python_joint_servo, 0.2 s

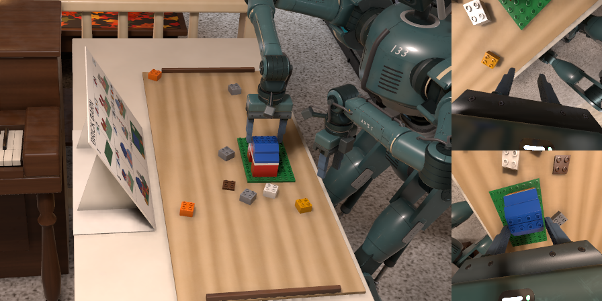R joints 106 13 -107 92 -75 76 1, 441 1 99, 0 0 -100, 96 -28 0, 72. L joints 91 49 -91 130 91 -89 12, 332 157 87, -1 0 -100, -94 -35 1, 48. Torso joints 340. Base. Camera 1249 1351 1189, -37 -72 -59, -91 40 9
right.servo_j([1.842, 0.221, -1.864, 1.607, -1.311, 1.333, 0.026])
right.gripper.move(0.072)
left.servo_j([1.595, 0.853, -1.595, 2.271, 1.588, -1.560, 0.201])
left.gripper.move(0.048)
torso.move(0.340)
base.move(0.000, 0.000, 0.000)

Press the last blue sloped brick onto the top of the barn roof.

right.gripper.move(0.032)
